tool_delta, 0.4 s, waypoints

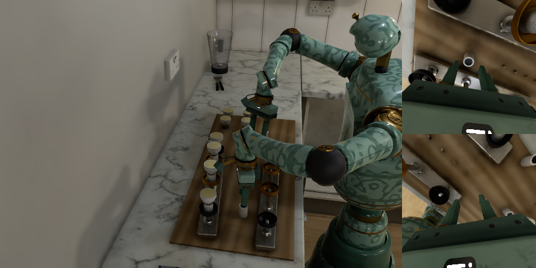R 206 769 1319, -11 99 -10, -70 0 72, 45. L 125 823 1005, -1 100 0, 0 0 100, 45. Base. Camera 1821, -1 51 86, 100 1 0

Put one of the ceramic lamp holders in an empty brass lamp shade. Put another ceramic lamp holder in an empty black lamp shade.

R392616514498486516500 L499500508500500500500 B500500500
